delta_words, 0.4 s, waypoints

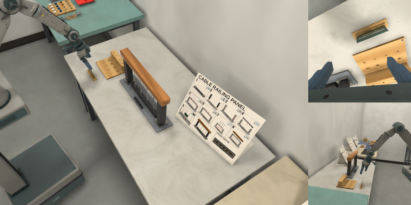R -406 1068 1208, 26 96 6, -22 0 98, 106. Base. Camera 1220, 0 77 63, 100 0 0

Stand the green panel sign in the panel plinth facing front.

R left 20 down 55 away 32 tipaway 2 ccw 18 tipright 6 open 4 B500500500
